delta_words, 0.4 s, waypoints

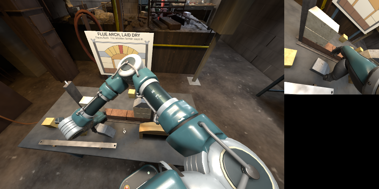R -259 556 252, 0 100 0, 23 0 97, 81, tips 15 -1 125, 24 95 126, 6 95 126, -10 41 66, -22 39 60. Base. Camera 684, 0 75 66, 100 0 0

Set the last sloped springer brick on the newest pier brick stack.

R right 2 down 44 near 2 tipaway 0t500500500i500500500m500500500r500500499l500500500 B500500500
